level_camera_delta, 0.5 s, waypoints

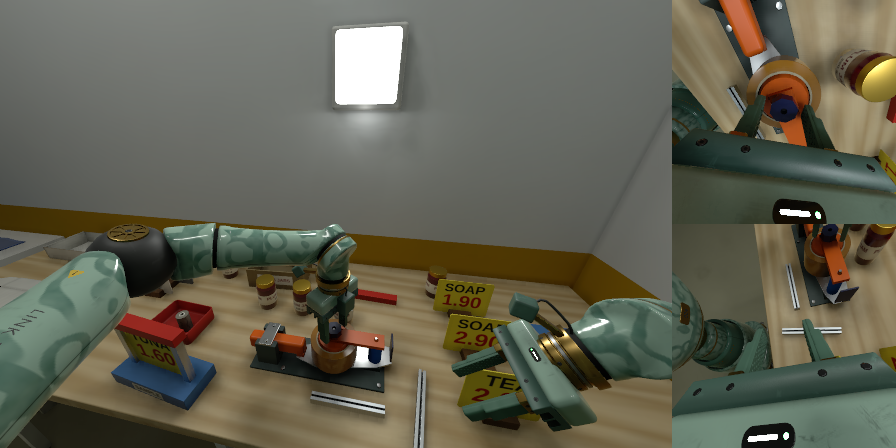R 195 367 211, -69 71 14, 18 -1 98, 50. L -4 435 379, 1 100 -1, 67 0 74, 50. Base. Camera 1357, 0 42 91, 100 0 0

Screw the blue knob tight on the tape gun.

R500500500500501500500 L500500500501512500472 B500500500
